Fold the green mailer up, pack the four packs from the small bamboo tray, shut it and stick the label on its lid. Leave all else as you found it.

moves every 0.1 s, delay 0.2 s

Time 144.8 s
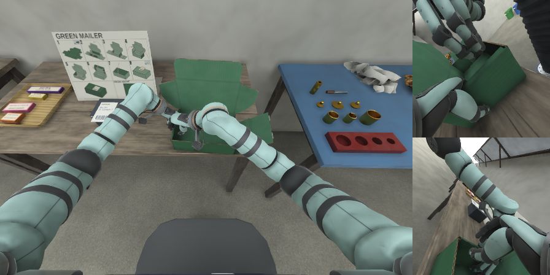C556 R471612334470594516417466544022t513522604i518556606m504557606e563603281 L468633352504600500400504504004t512467603i516451605m503449604e417591288 E500548

R501505501500501500500
R501512502500502500500
R501511501
R500507500
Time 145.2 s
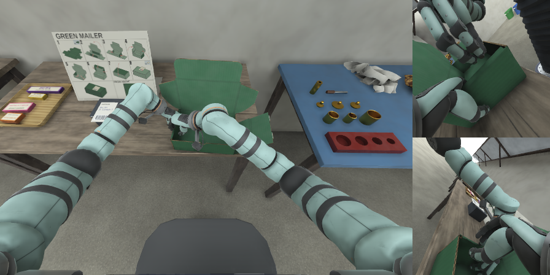C556 R471613334470594516417466545022t513522604i518556606m504557606e563603281 L468633352504600500400504504004t512467603i516451605m503449604e417591288 E500548

R501506500
R501508500 L500499499
R501511500
R500512500
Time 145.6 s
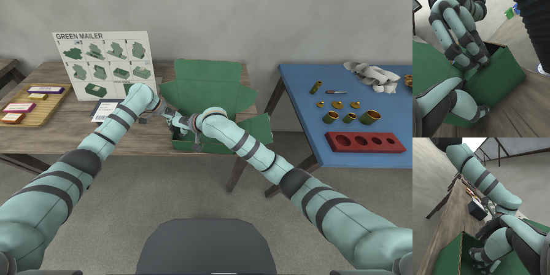C556 R471617335469594517418465545022t513522604i518556606m504557604e563604280 L468633352504600500400504504004t512467603i516451605m503449604e417591288 E500548

R500512500m499499502
Rm499499503
Lm501506497
Rm500499504
